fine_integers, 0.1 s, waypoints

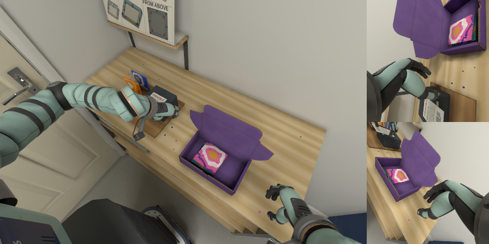R 447 -230 178, -7 12 -99, 88 48 0, 26, tips 13 20 105, 18 59 105, 3 58 105. L 467 168 143, 10 33 -94, -89 45 6, 43, tips 12 -12 104, 18 -67 105, 3 -67 105. Base. Camera 281 -133 646, 36 40 -84, 68 -73 -6
44710,-22978,17771,-15430,-25938,-1097,2625,1255,1967,10470,1802,5883,10527,307,5821,10508,46681,16812,14283,-14846,24383,3435,4273,1244,-1160,10424,1813,-6699,10531,349,-6685,10543,0,0,0

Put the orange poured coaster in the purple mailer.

44731,-23023,17766,-15380,-26011,-1107,2626,1273,1969,10475,1894,5983,10516,311,5812,10559,48391,26664,14283,-17555,22632,3706,4358,1294,-1125,10417,1817,-6771,10440,345,-6763,10491,18,-17,-6
